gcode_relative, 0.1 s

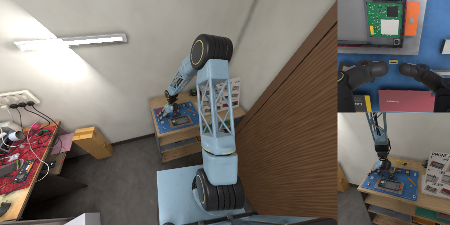R 680 80 26, 0 -1 -100, -12 99 -1, 16, tips 0 -21 158, 30 125 157, 0 19 160, -30 122 160. Camera 18 193 851, 65 -9 -75, -13 -99 0

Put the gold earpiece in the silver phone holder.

G91 G1 X0.1 Y0.1 Z-2.6 A0.5 B0.2 C0.8 S16.1
